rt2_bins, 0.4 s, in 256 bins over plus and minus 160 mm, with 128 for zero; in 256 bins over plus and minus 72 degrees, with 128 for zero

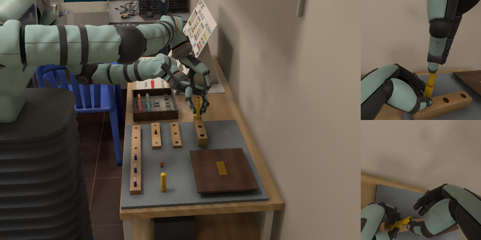R 553 44 136, 0 -1 -100, 74 -67 0, 20, tips 13 23 104, 20 56 105, 5 55 105. L 552 48 65, -1 -82 -57, -100 1 0, 6, tips 13 -30 104, 19 -49 105, 4 -47 105. Base. Camera 392 -1082 661, 8 87 -48, 100 -9 0

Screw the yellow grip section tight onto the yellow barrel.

0 128 128 127 128 128 132 201 128 132 127 127 127 127 128 126 128 127 129 128 128 128 128 255 126 138 132 129 121 132 127 123 130 128 128 128
